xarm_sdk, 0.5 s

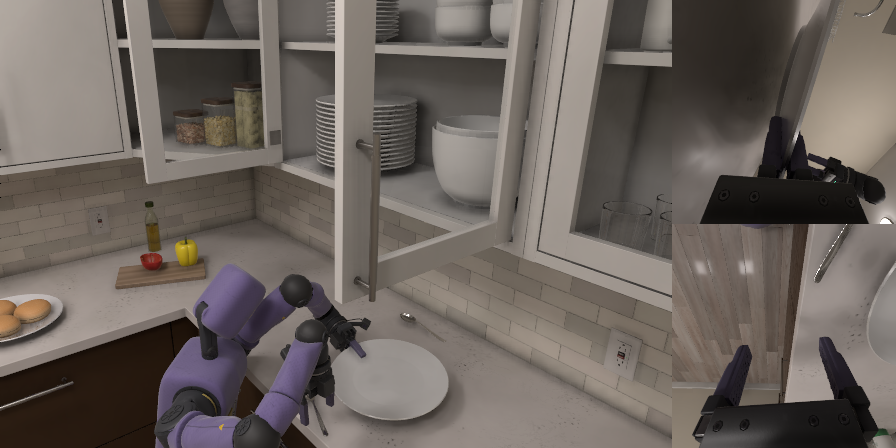R 337 -89 123, 6 -4 -100, 56 83 0, 68. L 407 211 62, 66 -69 -30, 21 -22 95, 5. Camera 487 -985 878, -12 93 -34, 99 12 0
right.set_servo_cartesian([337.4, -89.4, 123.4, 179.8, 4.2, 145.8])
right.set_gripper_position(850)
left.set_servo_cartesian([406.9, 210.9, 61.6, 107.6, -0.1, 43.8])
left.set_gripper_position(62)

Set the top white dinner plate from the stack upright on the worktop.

right.set_servo_cartesian([336.4, -88.8, 124.1, 179.9, 4.2, 145.8])
left.set_servo_cartesian([401.1, 224.6, 27.9, 106.9, 0.4, 48.8])
left.set_gripper_position(0)
